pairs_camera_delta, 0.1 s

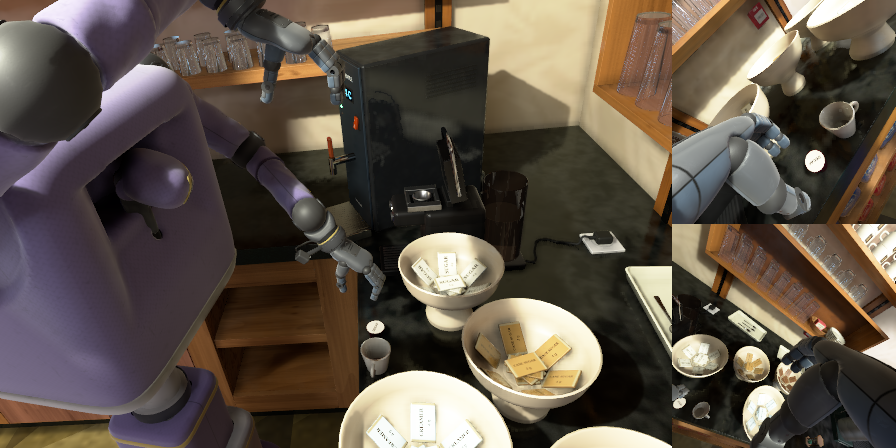R -47 -178 658, 11 83 55, 97 4 -25, 83, tips 17 -11 104, 26 92 107, 7 92 107. L 51 143 1058, 11 82 56, -94 -9 32, 58, tips 17 -4 106, 26 -77 107, 7 -77 107. Camera 1728, -11 -83 -55

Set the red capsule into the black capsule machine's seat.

R: position x=+0 y=+0 z=+0 rotation rx=+0.0 ry=+0.0 rz=-0.1 | L: position x=+15 y=+33 z=+2 rotation rx=+0.0 ry=+0.2 rz=-0.2 grip=+1 thumb thumb_x=+0 thumb_y=+1 thumb_z=+0 index index_x=+0 index_y=-1 index_z=+0 middle middle_x=+0 middle_y=-1 middle_z=+0
